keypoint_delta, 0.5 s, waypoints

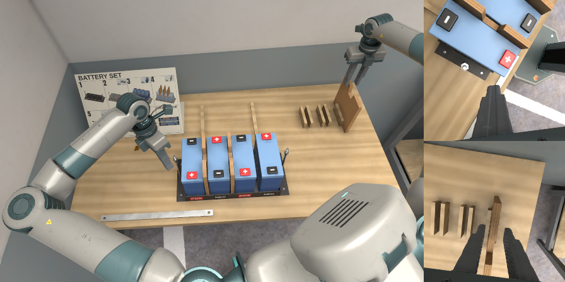R 523 886 849, 0 100 0, 100 0 4, 32. L -195 835 456, 20 97 -16, 65 -26 -71, 0. Base. Camera 1072, -5 84 55, 100 6 0

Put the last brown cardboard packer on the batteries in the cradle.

R500521499500499502500500502 L500500500 B500500500
